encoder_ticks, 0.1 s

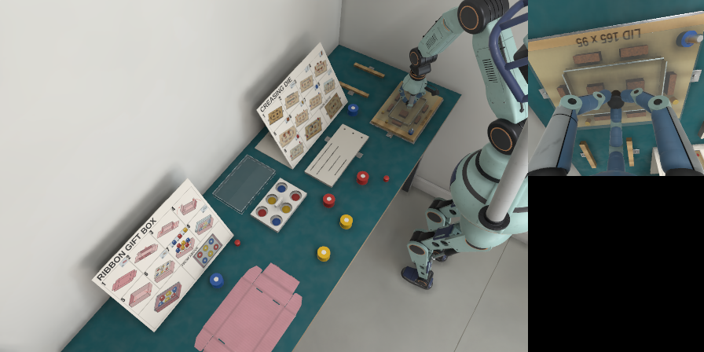R joints 27 31 119 7 24 -84, 365 -195 61, 0 -1 -100, 62 78 -1, 18, tips 0 -16 146, 14 8 146, -15 9 146. Torso joints 292. Base. Camera 45 1079 1443, 37 -40 -84, -81 -59 -8
2350,2405,3402,2122,2316,1091,18,0,-16,146,14,8,146,-15,9,146,292,0,0,2048

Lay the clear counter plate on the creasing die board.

2348,2404,3404,2122,2315,1093,14,0,-17,146,15,9,146,-16,10,146,292,0,0,2048
